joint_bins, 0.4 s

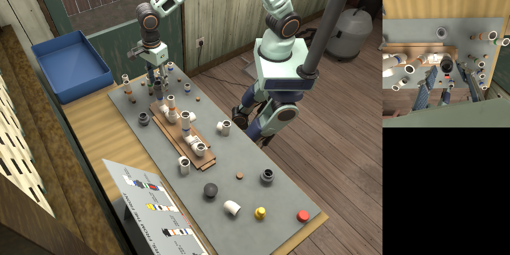R joints -22 32 0 89 0 59 -28, 527 202 184, 0 0 -100, 77 -64 0, 58. Torso joints 416. Base. Camera 362 1001 926, 3 -61 -79, -100 -3 -1

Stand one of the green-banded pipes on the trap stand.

137 127 128 104 128 153 118 85 128 128 128 128
